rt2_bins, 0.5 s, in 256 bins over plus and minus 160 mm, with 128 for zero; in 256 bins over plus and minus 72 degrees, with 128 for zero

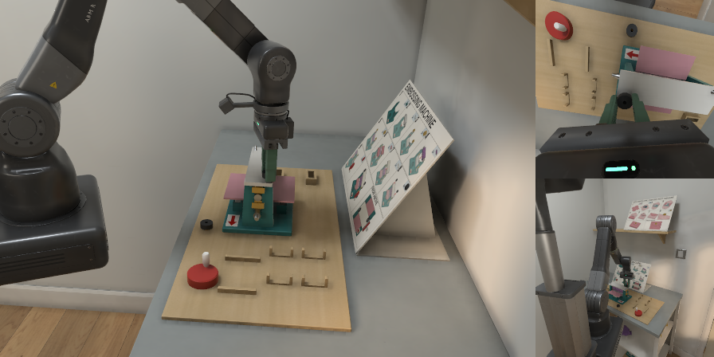R 503 -78 150, 0 0 -100, 15 99 0, 25. Base. Camera 153 -971 600, 33 84 -44, 94 -35 3

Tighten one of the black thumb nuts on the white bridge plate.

0 128 128 128 129 128 28 254 128 128 128
